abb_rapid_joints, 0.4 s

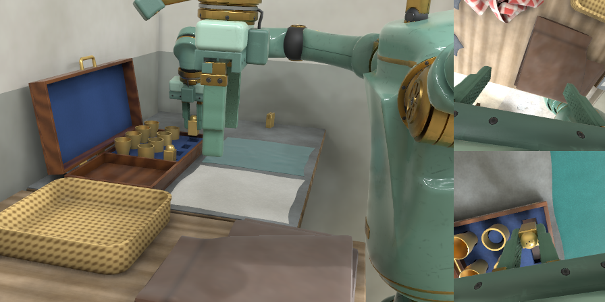R joints 107 52 -94 86 -135 116 -88, 578 -364 68, -3 -17 -98, -99 10 1, 23. L joints 20 129 7 115 162 -101 55, 396 386 259, 0 0 -100, 0 -100 0, 110. Torso joints 201. Base. Camera 317 954 411, 12 -95 -29, -99 -14 5
T_ROB_R: MoveAbsJ [107.1,51.5,-94.2,86.2,-134.5,116.0,-88.3], vmax, fine, tool0;
T_ROB_R: g_MoveTo 23.2;
T_ROB_L: MoveAbsJ [19.9,129.0,7.1,115.4,161.8,-101.4,55.4], vmax, fine, tool0;
T_ROB_L: g_MoveTo 110.0;
Set_torso [200.7];
Set_base [0.0,0.0,0.0];

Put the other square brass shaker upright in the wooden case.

T_ROB_R: MoveAbsJ [106.8,51.8,-94.1,86.5,-134.6,115.5,-88.0], vmax, fine, tool0;
T_ROB_R: g_MoveTo 17.2;
Set_base [0.0,0.1,0.0];
